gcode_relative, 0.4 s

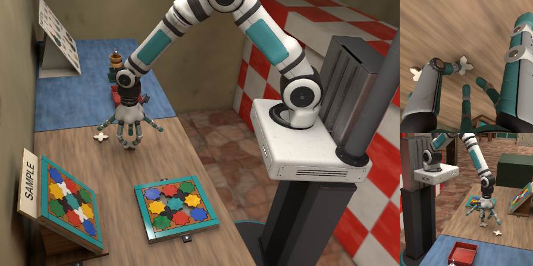R 582 -118 55, 0 0 -100, -6 100 0, 43, tips 0 -30 146, 111 -36 131, 17 24 146, -17 24 147, -111 -37 130. Base. Camera 463 877 814, -11 -80 -58, -99 6 10

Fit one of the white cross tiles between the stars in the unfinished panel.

G91 G1 X2.1 Y-3.9 Z-1.9 A0.0 B-0.1 C1.1 S42.9
